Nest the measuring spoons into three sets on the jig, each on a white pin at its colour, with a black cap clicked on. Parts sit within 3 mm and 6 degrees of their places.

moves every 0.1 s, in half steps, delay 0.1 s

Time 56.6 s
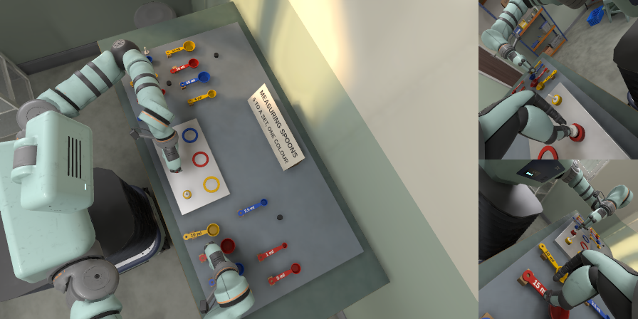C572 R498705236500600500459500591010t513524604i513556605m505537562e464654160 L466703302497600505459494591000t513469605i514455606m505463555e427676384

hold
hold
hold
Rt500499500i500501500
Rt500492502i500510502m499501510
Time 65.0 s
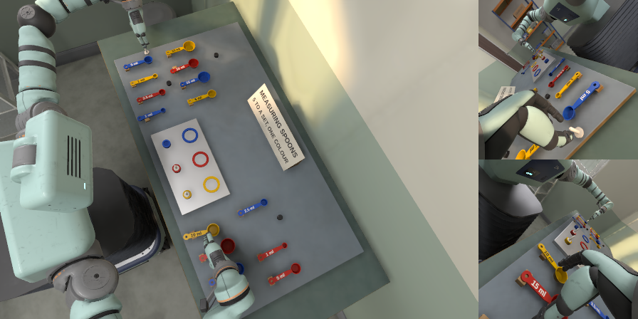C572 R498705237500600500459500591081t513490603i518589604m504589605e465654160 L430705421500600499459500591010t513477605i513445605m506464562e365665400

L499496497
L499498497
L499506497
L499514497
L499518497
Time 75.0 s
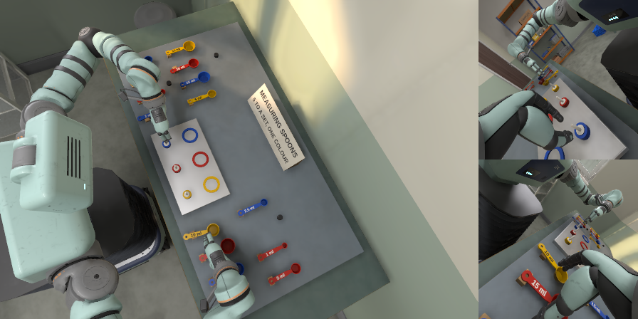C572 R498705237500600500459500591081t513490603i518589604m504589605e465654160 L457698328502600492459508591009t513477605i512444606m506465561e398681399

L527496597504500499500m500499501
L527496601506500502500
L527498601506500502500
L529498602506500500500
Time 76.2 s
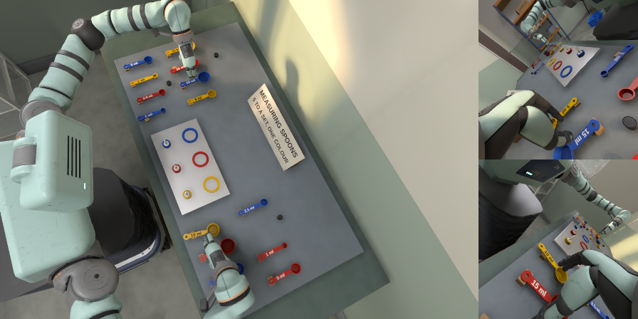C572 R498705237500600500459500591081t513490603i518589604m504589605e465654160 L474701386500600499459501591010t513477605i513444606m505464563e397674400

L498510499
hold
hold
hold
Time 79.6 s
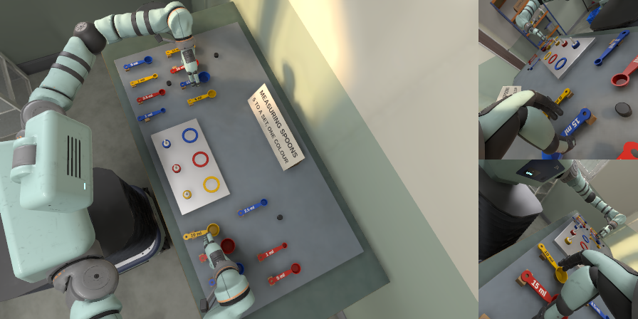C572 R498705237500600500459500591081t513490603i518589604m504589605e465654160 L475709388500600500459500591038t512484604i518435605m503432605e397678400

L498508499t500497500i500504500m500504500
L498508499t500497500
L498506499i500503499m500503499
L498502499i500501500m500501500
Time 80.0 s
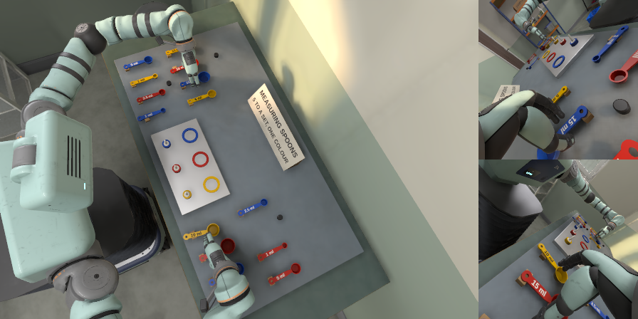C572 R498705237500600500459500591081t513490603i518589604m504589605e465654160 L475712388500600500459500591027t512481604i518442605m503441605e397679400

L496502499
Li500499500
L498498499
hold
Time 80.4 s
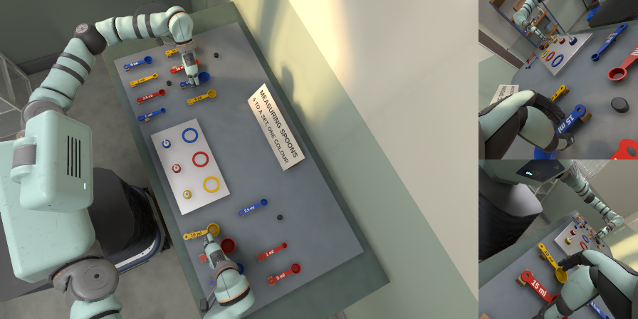C572 R498705237500600500459500591081t513490603i518589604m504589605e465654160 L475713388500600500459500591025t512480604i518442605m503442605e396679400

hold
Lt500497500i500502500m500503500
Lt500495500i500504500m500505500
Lm500505500
Lt500496500i500504500m500505500
Lt500496500i500504500m500505500
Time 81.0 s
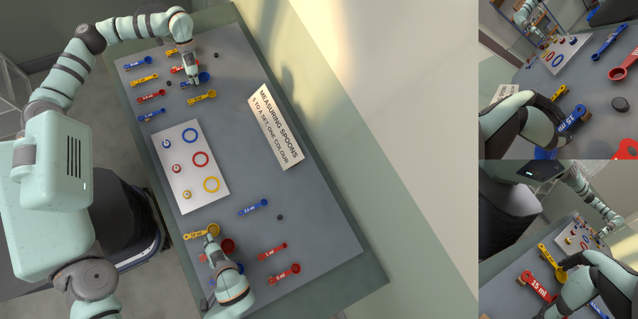C572 R498705237500600500459500591081t513490603i518589604m504589605e465654160 L475713388500600500459500591018t513476604i518445605m504446605e396679400

Lt500496500i500504500m500505500
Lt500496500i500504500m500505500
Lt500501500i500504500m500500499
Lt500496499i500501500m500502499
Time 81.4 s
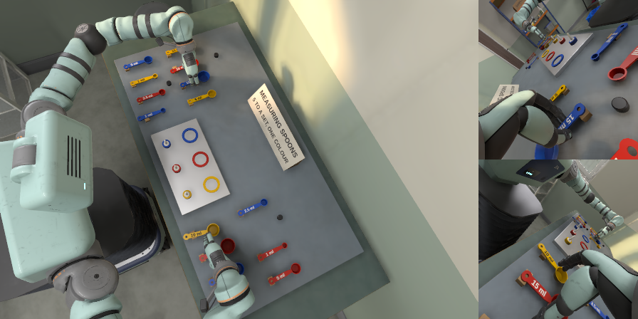C572 R498705237500600500459500591081t513490603i518589604m504589605e465654160 L475713388500600500459500591011t513474605i518449605m503450606e396679400

Lt501490497i500503498m500503498
Lt501485495i499506497m500505498
Lt501486495i499507497
Lm500506498
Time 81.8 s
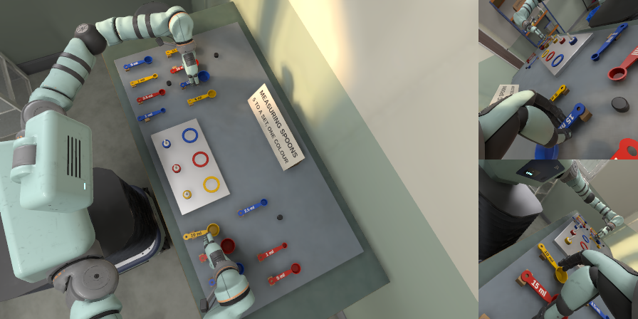C572 R498705237500600500459500591081t513490603i518589604m504589605e465654160 L475713388500600500459500591010t513472604i518450605m503450605e396679400

L498486499i500508498
L497472497
L495450490i500508497
L494434481
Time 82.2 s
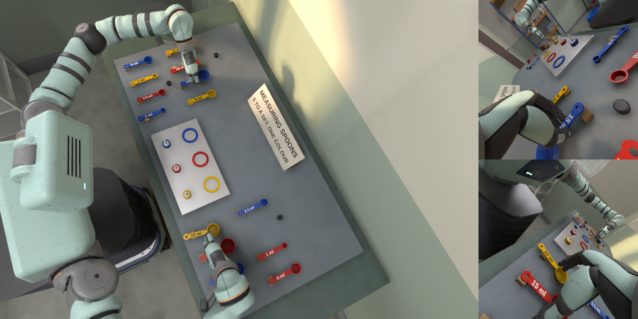C572 R498705237500600500459500591081t513490603i518589604m504589605e465654160 L475711388500600500459500591009t513472604i518450605m503451606e397678400

L490436456
L486450431
L482470413
L481488400
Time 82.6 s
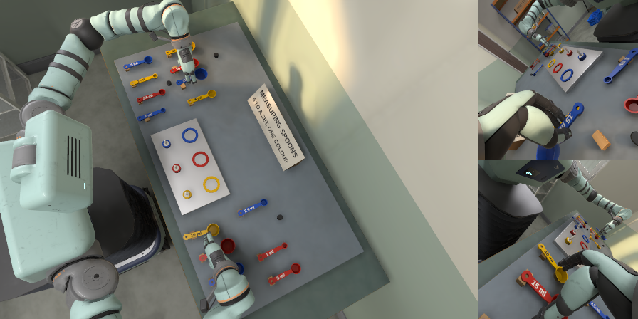C572 R498705237500600500459500591081t513490603i518589604m504589605e465654160 L473698379500600501459499591009t513472604i518450605m503451606e396674400

L480496395
L480498395
L480498397
L480498397
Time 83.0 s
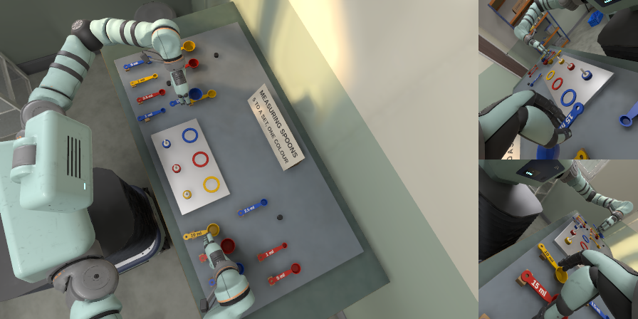C572 R498705237500600500459500591081t513490603i518589604m504589605e465654160 L469697356500600501459499591009t513472604i518450605m503451606e397676400

L482498408
L484498420
L488498434
L488500449
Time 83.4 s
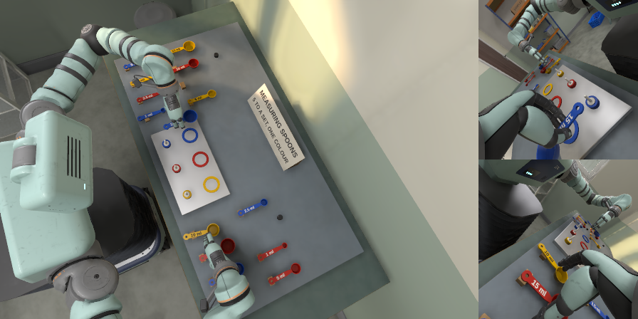C572 R498705237500600500459500591081t513490603i518589604m504589605e465654160 L466697336500600501459499591009t513472604i518450605m503451606e403678398

L492504469
L495506485t500487496
hold
hold
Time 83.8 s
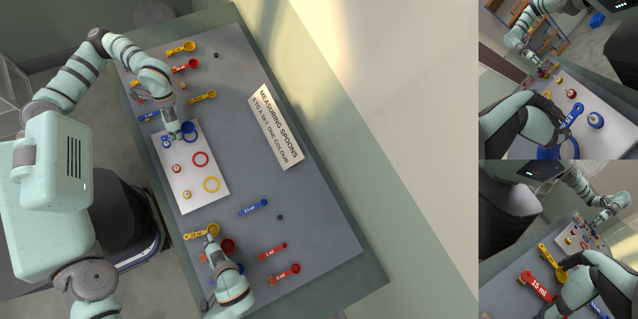C572 R498705237500600500459500591081t513490603i518589604m504589605e465654160 L465698329500600501459499591009t513472604i518450605m503451606e407679396

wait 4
L497498501
hold
hold
R496498499t500507501i500497501m500497500 L497502501501500498500
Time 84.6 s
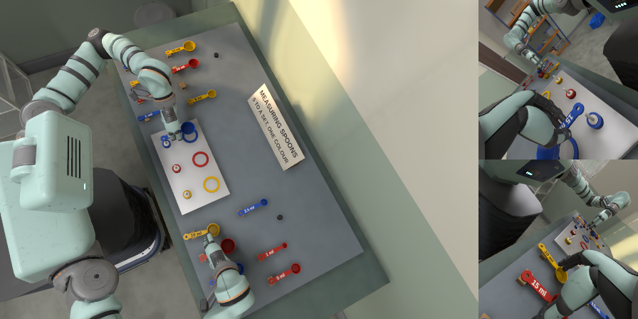C572 R498705237500600500459500591081t513490603i518589604m504589605e465654160 L464699328500600500459500591009t513472604i518450605m503451606e406680396

R496502499t500513501i500492501m500491500 L497506501502502494500
R497506501t500515501i500488501m500487500 L496514501503504491500
R497508501t500513500i500488500m500488500 L496522501505506487500
R496510501t500512500i500490500m500488500 L496526501
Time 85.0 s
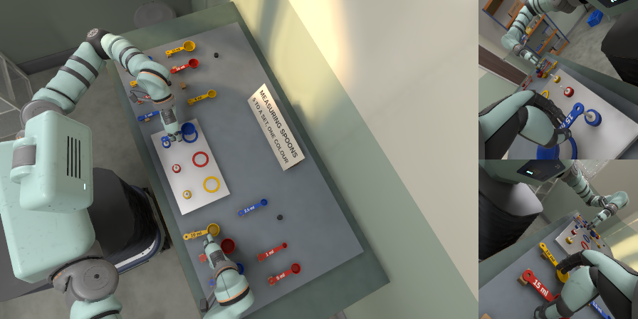C572 R497706237500600500459500591067t513501605i518580606m504581605e465654160 L464701329504600502460500592009t513472604i518450605m503451606e405681397

R496512501t500513500i500489500m500488500 L496528501501502496500
R498512499t500508500i500489500m500488500 L498524499
R498512499t500505500i500489500m500488500 L498518499
R498510499t500503500i500495500m500495500 L498512499
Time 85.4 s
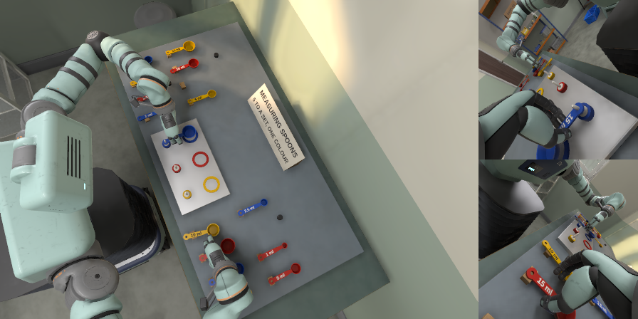C572 R497710237500600500459500591037t513516605i518565606m504565605e465655160 L464708329508600503462500593009t513472604i518450605m503451606e403684397

R498508499t500503500i500495500m500495500 L498506499
R497506501t500503500m500498500
R497504501t500501500m500499500 L497498501
R496504499t500506499i500494499m500498500
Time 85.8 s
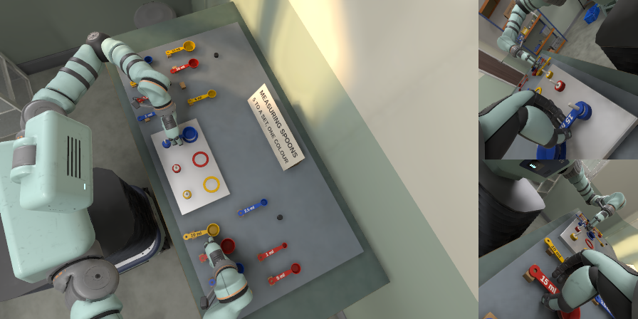C572 R497712237500600500459500591028t513518605i518559606m504559605e466655160 L464709329508600503462500593009t513472604i518450605m503451606e403685397

R496502499t500501500i500498500m500499500
R498500499t500501500i500501500
Ri500502500
Lt500487496i499507498m501506497
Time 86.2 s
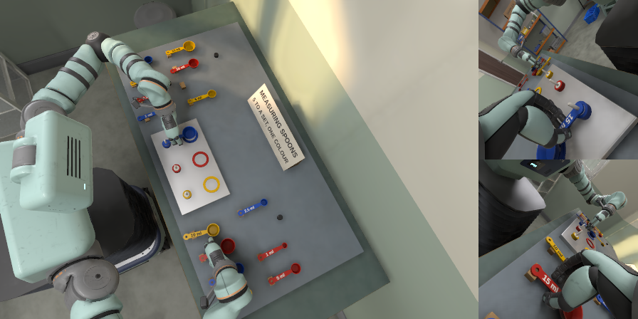C572 R497714237500600500459500591024t513521604i518557605m504558605e466655160 L464709329508600503462500593009t513472604i518450605m503451606e403685397

hold
hold
Rt500505500i500495500m500495500 Lt500494498i500504499m500503499
Lt500499500i501500500m499500500
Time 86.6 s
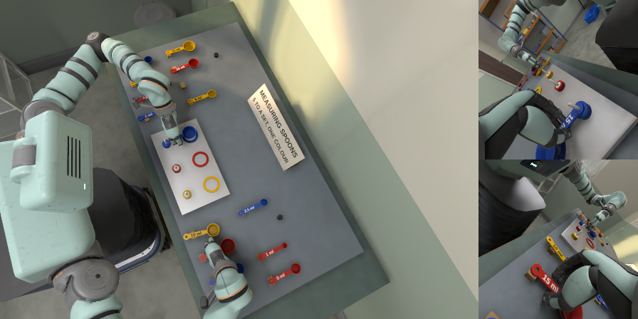C572 R497714237500600500459500591025t513521604i518558605m504558605e466655160 L464709329508600503462500593009t513472604i517450605m504451605e403685397

Rt500505500i500495500m500495500 Lt500501500i500499500m500499500
Rt500504500i500495500m500495500 Lt500501500i500498500m500498500
Rt500504500i500495500m500495500 Lt500502500i500498500m500498500
Rt500504500i500495500m500495500 Lt500502500i500497500m500497500
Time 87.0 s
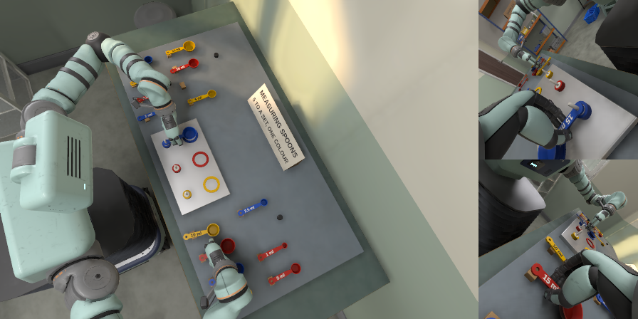C572 R497714237500600500459500591014t513526604i518552605m504552605e466655160 L464709329508600503462500593013t512474605i517449605m503449606e403685397

Rt500503499i500498499m500499499 Lt500505500i500494500m500493500
Rt501508497i500496498m500499498 Li500495500
Rt501513495i500493497m500497498
Rt501514495i500492497
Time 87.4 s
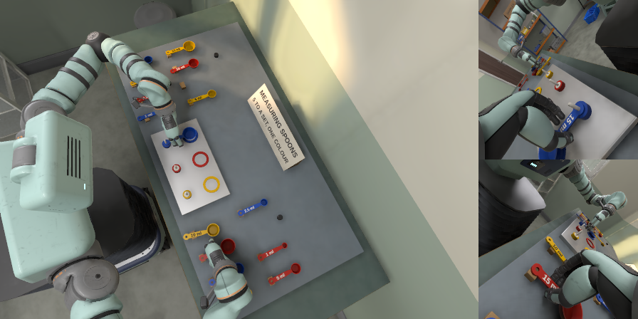C572 R497714237500600500459500591010t513527604i518550605m504550605e466655160 L464709329508600503462500593023t512479605i518443605m503443606e403685397

hold
Rt501512496m500495498
R497490501 L498490499
R498480499 L498478499
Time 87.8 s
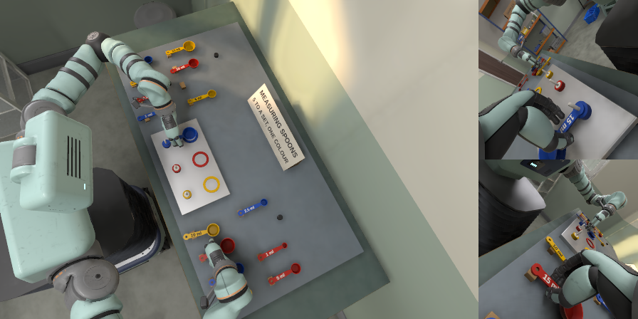C572 R497714237500600500459500591009t513528604i518550605m504551605e466655160 L464709329508600503462500593025t512479604i518442605m503442606e403685397

R497460503 L493456508
R493438513 L487432523499500504500
R487432531 L480422544497500508500
R479442558 L471424564497500509500
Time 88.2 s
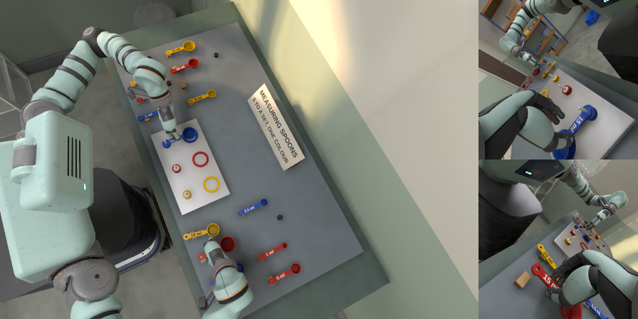C572 R497704239500600500459500591009t513528604i518550605m503550605e465654160 L463698332506600503462500593025t512479604i518442605m503442606e402680398

R472462579 L469438570497500509500
R466482594e572540549 L471452564497500508500
R466494600e577536564 L476466549
R465498602 L482478532499500502500
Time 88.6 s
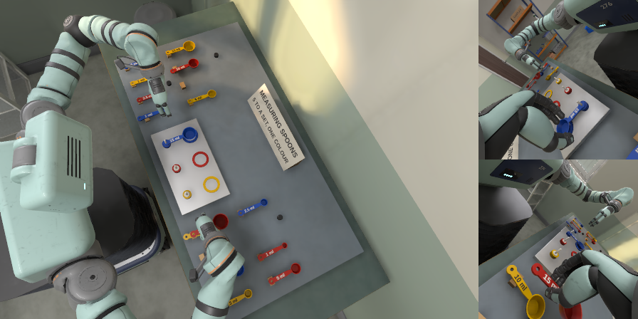C572 R491697254500600499459501591009t513528604i518550605m503550605e477661167 L457687345501600500462500593025t512479604i518442605m503442606e393672401

R465498602 L489486517
R464498602
R466498600
R466498600
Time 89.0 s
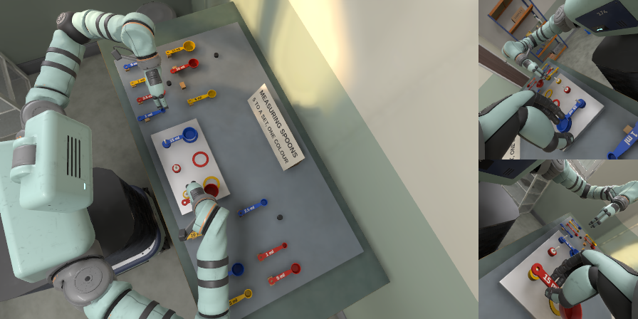C572 R483697280500600499459501591009t513528604i518550605m503550605e492667186 L455684350500600500462500593025t512479604i518442605m503442606e389670401

R466498594
R470498585
R475498570
R480500555
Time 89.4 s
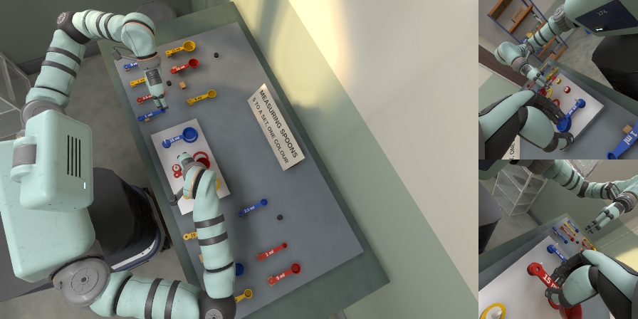C572 R476697300500600499459501591009t513528604i518550605m503550605e500669208 L455684350500600500462500593025t512479604i518442605m503442606e389670401

R487504538e505500540
R493506519
R497506508
R497500501502500501500
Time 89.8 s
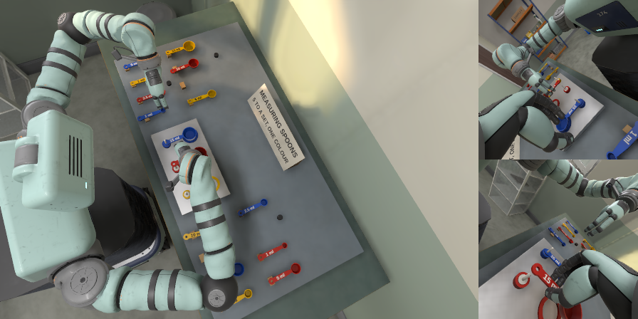C572 R474698307500600499459501591009t513528604i518550605m503550605e501668217 L455684350500600500462500593025t512479604i518442605m503442606e389670401

hold
hold
hold
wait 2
R499498496 L499498496
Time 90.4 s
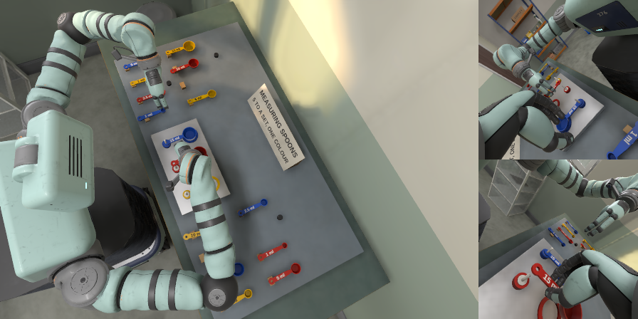C572 R474699308499600500459500591009t513528604i518550605m503550605e501669217 L455684350500600500462500593025t512479604i518442605m503442606e389670401

R500498494
Ri499491497
hold
hold
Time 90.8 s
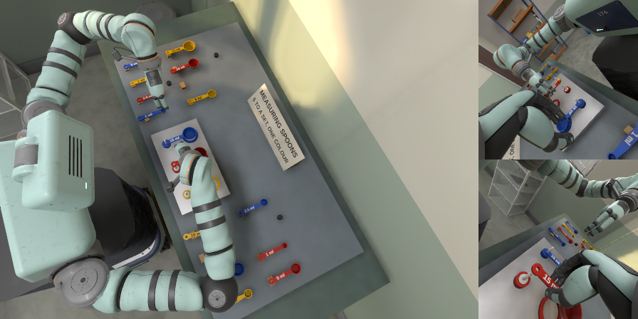C572 R474699307499600500459500591009t513528604i518550605m503550605e501669217 L455684349500600500462500593025t512479604i518442605m503442606e389670401

R498502499
R499508497503500499500
R499516497507500498500
R499524497509502499500
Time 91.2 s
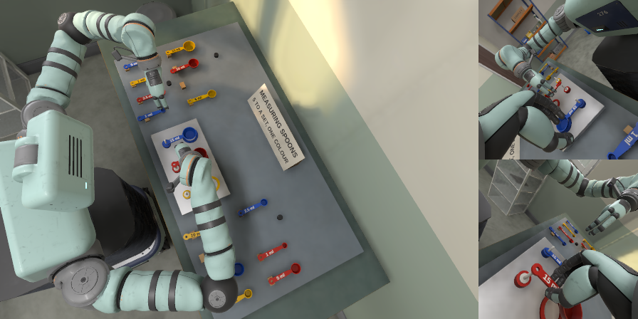C572 R474701307500600501459499591009t513528604i518550605m503550605e501670216 L455684349500600500462500593025t512479604i518442605m503442606e389670401

R499530497
R499528497503500499500
R498524499
R498518499
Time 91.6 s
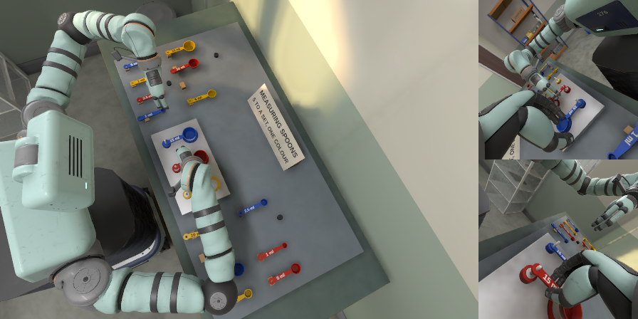C572 R474707307500600505459496591009t513528604i518550605m503550605e501674214 L455684349500600500462500593025t512479604i518442605m503442606e389670401

R499512497
R499506497
hold
hold
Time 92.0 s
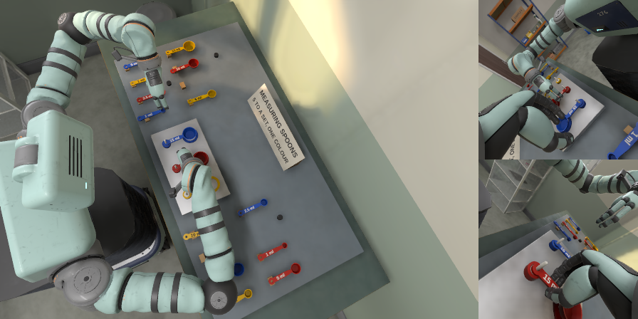C572 R474710307500600505459496591009t513528604i518550605m503550605e501676214 L455684349500600500462500593025t512479604i518442605m503442606e389670401

hold
Rt501506499i499495499m500497499
Rt501500500i500499500m500499500
Rt500499500i500501500m500501500
Rt500499500i500502500m500502500
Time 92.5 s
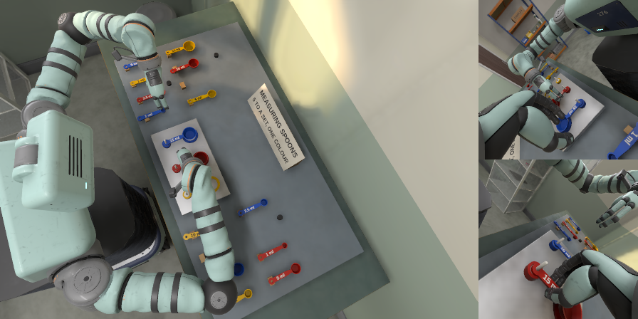C572 R474710307500600505459496591011t513527604i518550606m503550605e501676214 L455684349500600500462500593025t512479604i518442605m503442606e389670401

Rt500499500i500503500m500503500
Rt500498500i500503500m500503500
Rt500495500i500506500m500506500
hold
